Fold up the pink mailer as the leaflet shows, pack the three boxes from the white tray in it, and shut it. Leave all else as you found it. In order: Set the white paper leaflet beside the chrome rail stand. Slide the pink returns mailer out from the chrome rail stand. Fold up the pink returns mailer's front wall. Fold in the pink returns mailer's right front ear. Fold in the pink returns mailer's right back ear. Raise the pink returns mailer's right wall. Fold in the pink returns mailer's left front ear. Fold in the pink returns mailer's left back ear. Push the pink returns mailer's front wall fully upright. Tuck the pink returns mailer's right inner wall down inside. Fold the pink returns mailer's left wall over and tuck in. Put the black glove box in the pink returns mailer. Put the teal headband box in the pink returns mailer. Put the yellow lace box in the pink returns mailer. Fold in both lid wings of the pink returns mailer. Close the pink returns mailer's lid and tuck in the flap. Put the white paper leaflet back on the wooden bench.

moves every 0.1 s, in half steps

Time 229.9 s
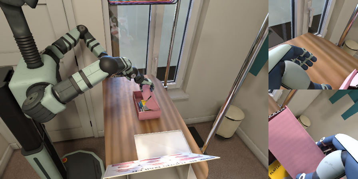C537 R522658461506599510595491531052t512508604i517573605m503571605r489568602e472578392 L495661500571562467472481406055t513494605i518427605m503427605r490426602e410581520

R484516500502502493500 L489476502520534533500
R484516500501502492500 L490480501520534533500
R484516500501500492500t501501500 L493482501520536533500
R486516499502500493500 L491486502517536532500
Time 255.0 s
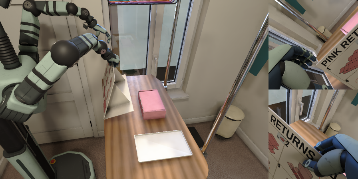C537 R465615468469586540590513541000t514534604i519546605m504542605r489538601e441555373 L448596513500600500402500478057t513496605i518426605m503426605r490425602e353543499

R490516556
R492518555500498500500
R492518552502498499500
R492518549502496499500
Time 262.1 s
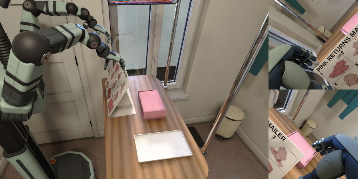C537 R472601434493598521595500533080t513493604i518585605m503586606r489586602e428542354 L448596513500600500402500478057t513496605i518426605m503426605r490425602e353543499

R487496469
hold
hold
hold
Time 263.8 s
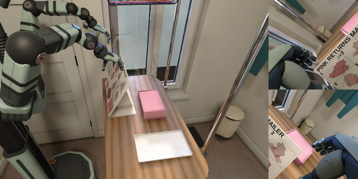C537 R472601432493598520595500532080t513493604i518585606m503586606r489586602e427542351 L448596513500600500402500478057t513496605i518426605m503426605r490425602e353543499

hold
hold
hold
hold
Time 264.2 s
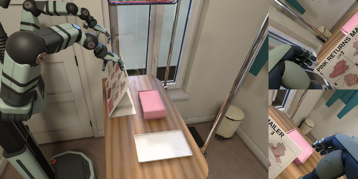C537 R472601432493598520595500532080t513493604i518585606m503586606r489586602e427542351 L448596513500600500402500478057t513496605i518426605m503426605r490425602e353543499

done
